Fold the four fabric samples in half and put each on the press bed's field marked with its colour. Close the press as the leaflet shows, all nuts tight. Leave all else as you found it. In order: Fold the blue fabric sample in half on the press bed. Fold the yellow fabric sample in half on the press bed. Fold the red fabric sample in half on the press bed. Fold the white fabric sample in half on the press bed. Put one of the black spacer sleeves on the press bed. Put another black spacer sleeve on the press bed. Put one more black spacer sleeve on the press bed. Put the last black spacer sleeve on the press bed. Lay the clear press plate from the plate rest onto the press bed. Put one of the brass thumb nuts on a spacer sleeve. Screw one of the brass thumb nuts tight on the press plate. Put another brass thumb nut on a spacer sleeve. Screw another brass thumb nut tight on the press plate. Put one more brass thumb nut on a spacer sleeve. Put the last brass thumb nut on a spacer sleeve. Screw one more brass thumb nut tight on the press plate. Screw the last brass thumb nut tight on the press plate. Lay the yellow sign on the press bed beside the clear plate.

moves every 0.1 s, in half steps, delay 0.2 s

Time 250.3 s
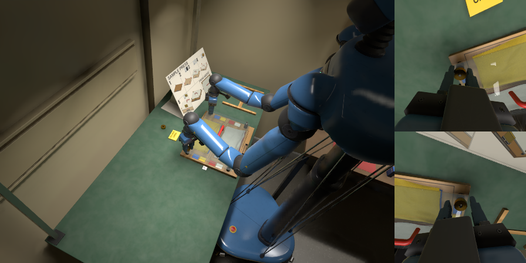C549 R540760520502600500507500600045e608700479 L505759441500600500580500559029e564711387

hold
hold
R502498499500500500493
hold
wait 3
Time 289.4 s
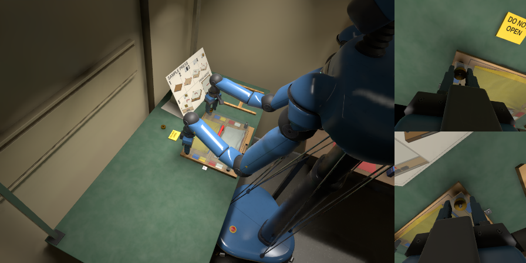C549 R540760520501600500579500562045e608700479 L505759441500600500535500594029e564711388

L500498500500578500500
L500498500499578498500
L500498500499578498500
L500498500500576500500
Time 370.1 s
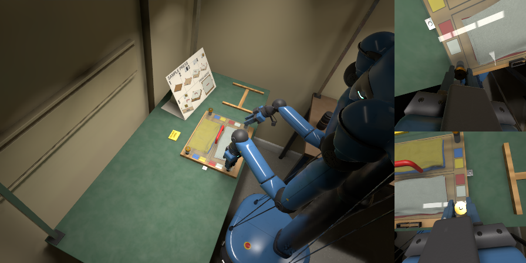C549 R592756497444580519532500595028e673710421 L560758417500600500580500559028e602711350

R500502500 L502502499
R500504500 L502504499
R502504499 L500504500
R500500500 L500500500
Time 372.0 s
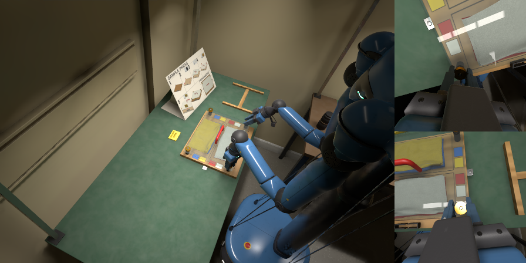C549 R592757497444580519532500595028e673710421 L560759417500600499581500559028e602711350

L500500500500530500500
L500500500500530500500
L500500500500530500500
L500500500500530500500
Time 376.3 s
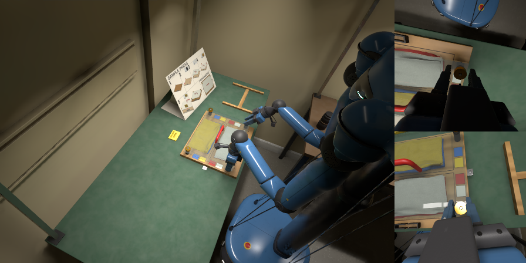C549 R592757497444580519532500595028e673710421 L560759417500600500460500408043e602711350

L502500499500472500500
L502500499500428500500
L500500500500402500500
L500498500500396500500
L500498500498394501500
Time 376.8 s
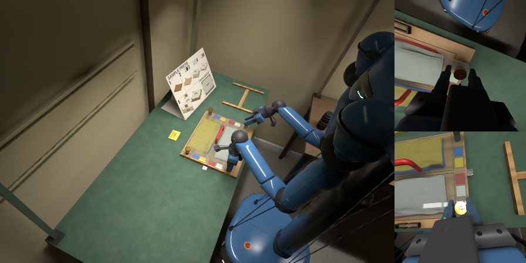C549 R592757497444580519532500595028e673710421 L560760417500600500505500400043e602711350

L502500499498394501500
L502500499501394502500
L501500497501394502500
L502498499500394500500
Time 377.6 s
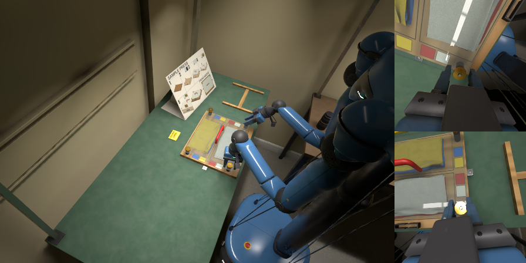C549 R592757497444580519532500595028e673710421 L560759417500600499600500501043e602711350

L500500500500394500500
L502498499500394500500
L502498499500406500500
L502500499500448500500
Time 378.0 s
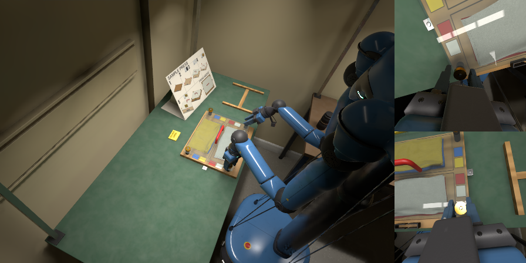C549 R592757497444580519532500595028e673710421 L560759417500600500568500573043e602711350

L502500499500484500500
hold
hold
hold
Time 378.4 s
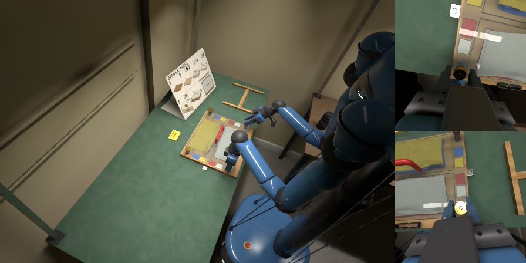C549 R592757497444580519532500595028e673710421 L560759417500600500539500592043e602711350

L500500500500502500493
hold
L500498500
L500498500500500500493
hold
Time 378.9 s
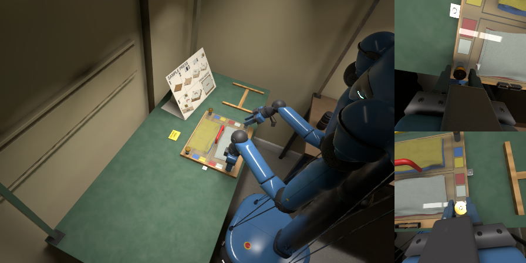C549 R592757497444580519532500595028e673710421 L560760417501600499540500592036e602711350

L502500499500500500493
hold
L502500499500500500493
hold
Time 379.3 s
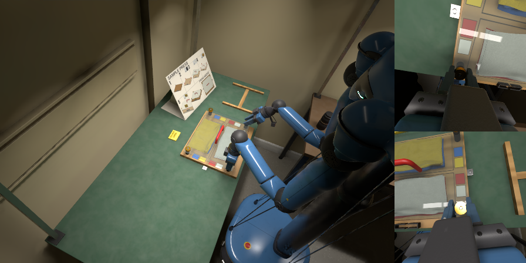C549 R592757497444580519532500595028e673710421 L560759417500600499540500592028e602711350

hold
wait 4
L502500499500510500500
L500498500500540500500
L500498500500566500500
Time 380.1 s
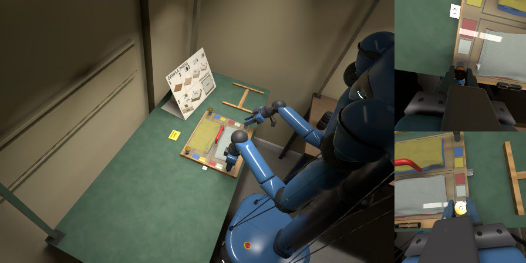C549 R592757497444580519532500595028e673710421 L560759417500600499541500591027e602711350

L500498500500576500500
L500498500500578500500
L500498500500578500500
L500498500500576500500
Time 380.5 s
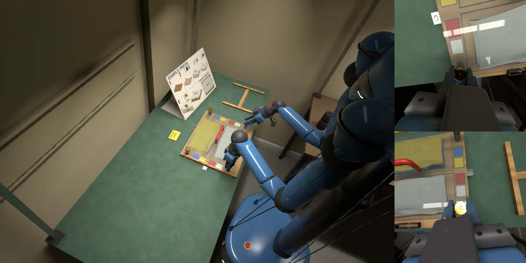C549 R592757497444580519532500595028e673710421 L560759417500600499584500555027e602711350

L500498500500576500500
L500498500500578500500
L500498500500578500500
L502498499500578500500
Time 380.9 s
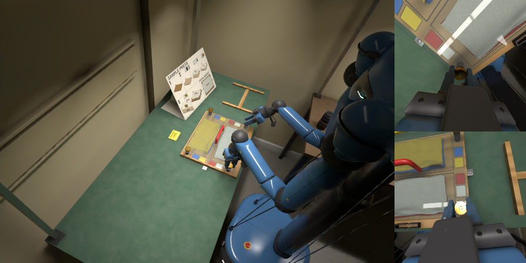C549 R592757497444580519532500595028e673710421 L560759417500600499600500506027e602711350

L502498499499578498500
L502498499499578498500
L500498500500576500500
L500498500500576500500
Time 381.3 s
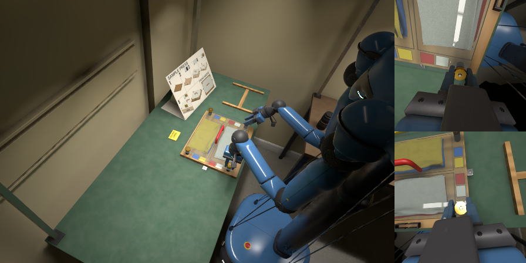C549 R592757497444580519532500595028e673710421 L560759417500600499586500448027e602711350

L500498500502578499500
L500498500499578498500
L500498500500578500500
L500498500500578500500
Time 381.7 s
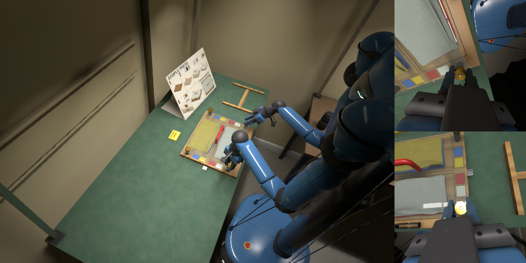C549 R592757497444580519532500595028e673710421 L561759417500600499535499406027e602711350

L501500497500578500500
L501500497502578499500
L500498500500568500500
L500498500500538500500
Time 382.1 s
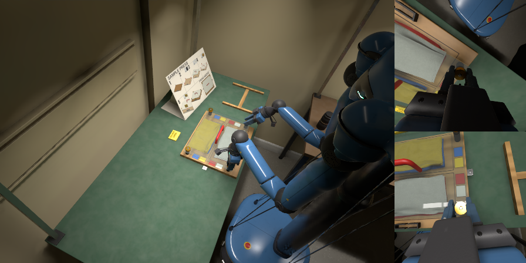C549 R592757497444580519532500595028e673710421 L561759417500600500483500401027e602711350

hold
hold
L500500500500500500516
hold
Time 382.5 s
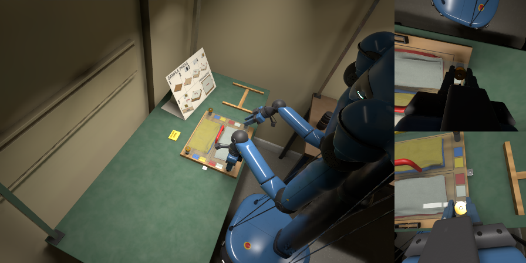C549 R592757497444580519532500595028e673710421 L561759417500600499460499408027e602711350

hold
hold
hold
L502498499
hold
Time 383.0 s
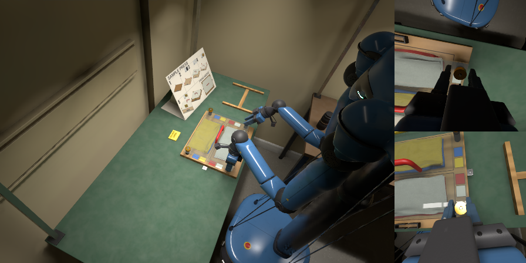C549 R592757497444580519532500595028e673710421 L560759417500600500460500408043e602711350

hold
L502500499500498500500
L502500499500468500500
L500500500500424500500
L499500498500400500500
L499498498500396500500
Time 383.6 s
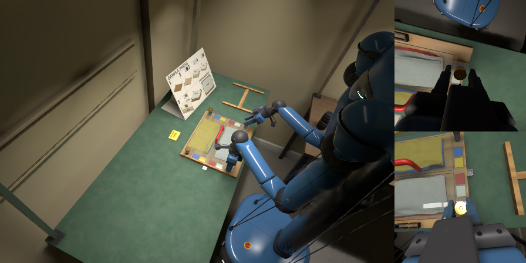C549 R592757497444580519532500595028e673710421 L561760417500600499478500403043e602711350

L502498499498394501500
L503498501498394501500
L500500500501394502500
L500500500501394502500
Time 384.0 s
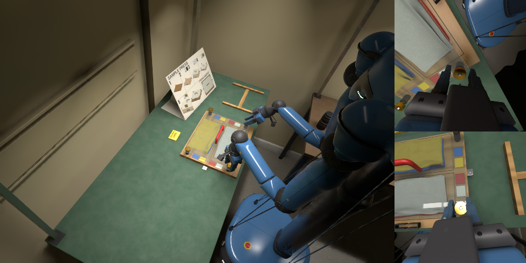C549 R592757497444580519532500595028e673710421 L560759417500600499555499417043e602711350

L502500499500394500500
L500498500500394500500
L499498498500394500500
L500500500500394500500
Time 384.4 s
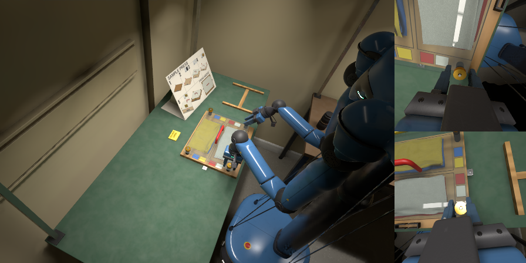C549 R592757497444580519532500595028e673710421 L561760417500600499599500483043e602711350

L502500499500394500500
L502498499500394500500
L500498500500394500500
L500500500500410500500
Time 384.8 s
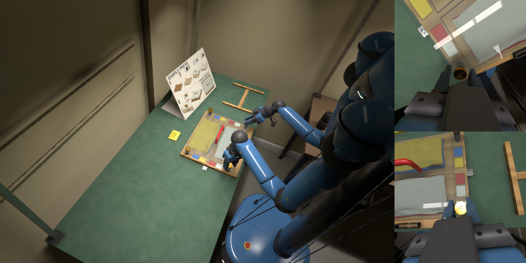C549 R592757497444580519532500595028e673710421 L560759417500600500573500568043e602711350

L502500499500454500500
L502500499500488500500
hold
hold
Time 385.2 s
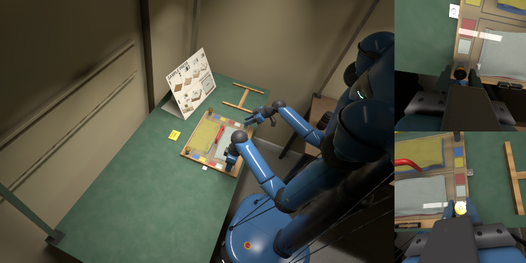C549 R592757497444580519532500595028e673710421 L560760417501600500540500592043e602711350

hold
L500498500500500500493
hold
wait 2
L502500499500500500493
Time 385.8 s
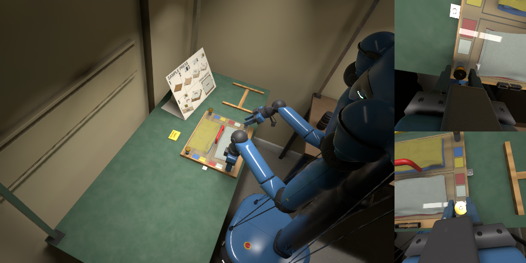C549 R592757497444580519532500595028e673710421 L560759417501600500540500592036e602711350

hold
L502500499500500500493
hold
hold
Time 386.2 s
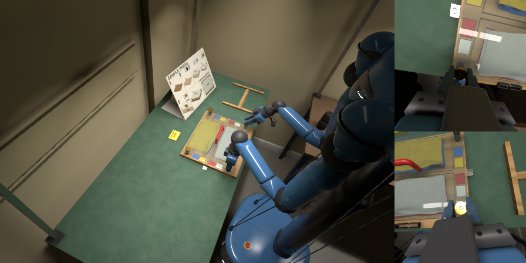C549 R592757497444580519532500595028e673710421 L560760417501600500540500592027e602711350

hold
L500498500500500500493
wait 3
L500498500500512500500
L500498500500542500500
L500498500500568500500
L500498500500578500500
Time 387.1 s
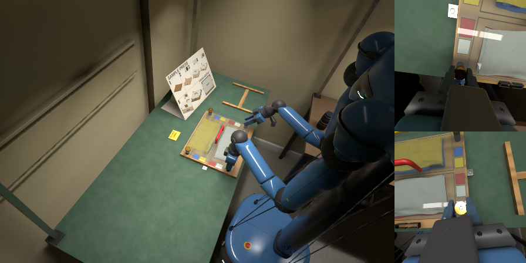C549 R592757497444580519532500595028e673710421 L560760417501600499553500585027e602711350

L500498500500578500500
L500498500500578500500
L500498500500578500500
L502498499500578500500
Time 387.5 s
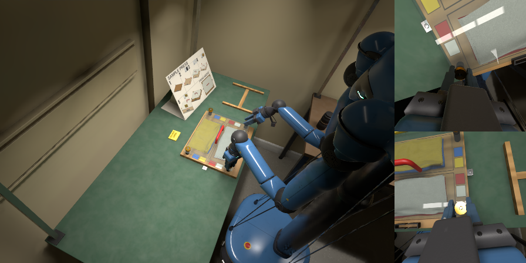C549 R592757497444580519532500595028e673710421 L560760417500600499592500540027e602711350

L502498499500576500500
L502498499500576500500
L502498499499578498500
L502498499499578498500
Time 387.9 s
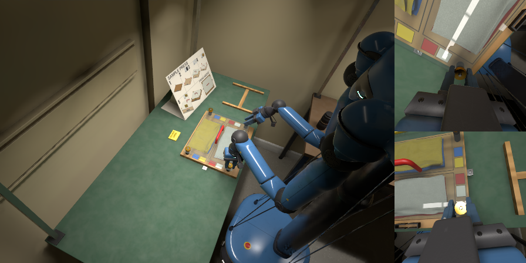C549 R592757497444580519532500595028e673710421 L560760417500600499598500482027e602711350

L502500499502578499500
L502500499502578499500
L502500499500578500500
L502498499500578500500
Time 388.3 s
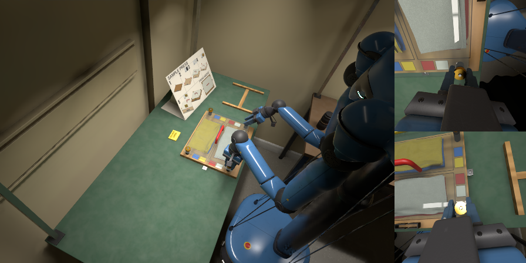C549 R592757497444580519532500595028e673710421 L560760417500600500571500430027e602711350

L502498499499578498500
L502498499499578498500
L502500499500576500500
L500500500500576500500
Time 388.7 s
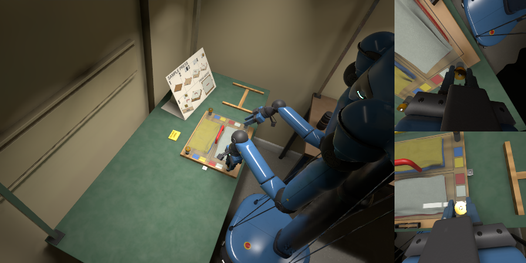C549 R592757497444580519532500595028e673710421 L560760417500600500519500402027e602711350

L500500500500578500500
L500498500500566500500
L502498499500534500500
L502498499500510500500
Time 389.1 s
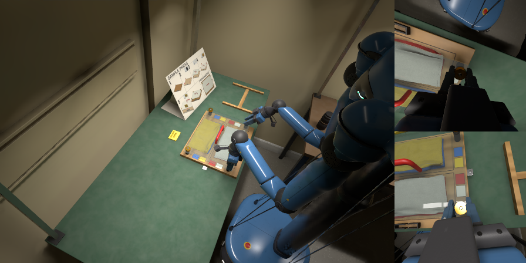C549 R592757497444580519532500595028e673710421 L560760417500600500464500407027e602711350

hold
hold
L502498499500500500516
hold
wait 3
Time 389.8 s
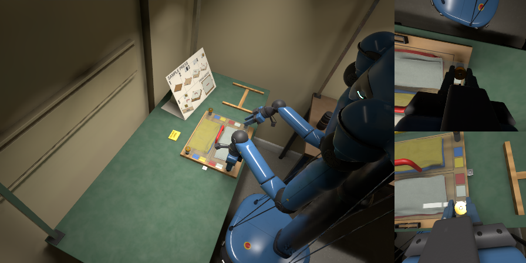C549 R592757497444580519532500595028e673710421 L560760417500600500460500408027e602711350

hold
L500500500
hold
hold
L500500500500496500500
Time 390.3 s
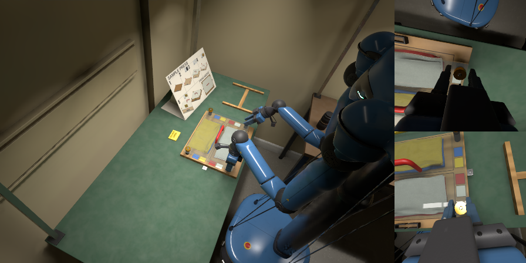C549 R592757497444580519532500595028e673710421 L560760417500600500460499408043e602711350

L500500500500464500500
L502498499500422500500
L501498497500400500500
L501500497500394500500
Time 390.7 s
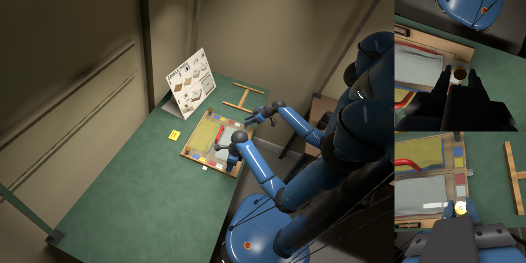C549 R592757497444580519532500595028e673710421 L560760417500600499498499400043e602711350

L500500500498392501500
L501498502498394501500
L502498499501394502500
L502500499501394502500
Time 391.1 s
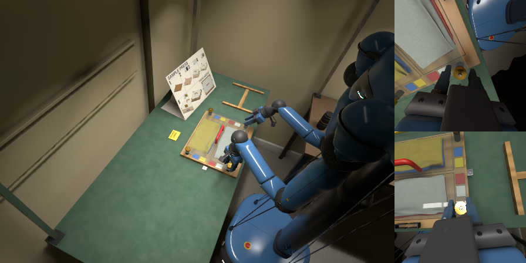C549 R592757497444580519532500595028e673710421 L560760417500600499564499424043e602711350

L500500500500394500500
L500498500500394500500
L500500500500394500500
L502500499500394500500
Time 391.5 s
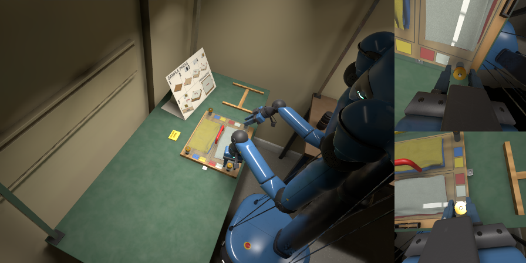C549 R592757497444580519532500595028e673710421 L560760417500600499600500495043e602711350

L502498499500394500500
L502498499500394500500
L500500500500394500500
L500500500500414500500
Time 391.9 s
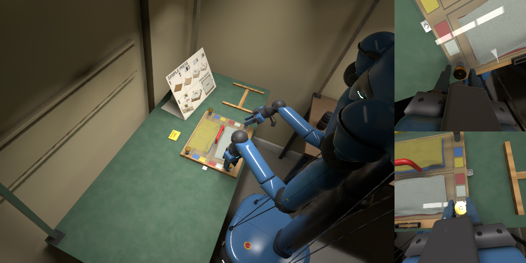C549 R592757497444580519532500595028e673710421 L561760417500600499572500569043e602711350

L499500498500458500500
L502498499500490500500
L502498499
L500500500500500500500
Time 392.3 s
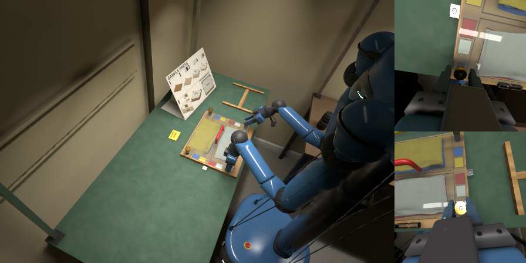C549 R592757497444580519532500595028e673710421 L560760417501600500540500592043e602711350

L500500500
hold
hold
L502500499500500500493
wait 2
L500498500
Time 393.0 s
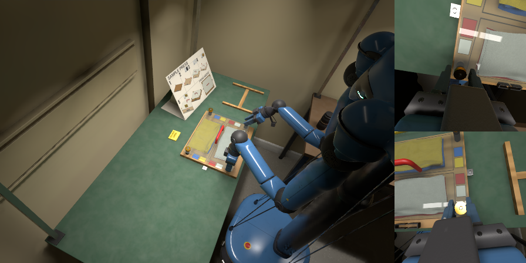C549 R592757497444580519532500595028e673710421 L560760417501600499540500592042e602711350

L500498500500500500493
hold
L502500499500500500493
hold
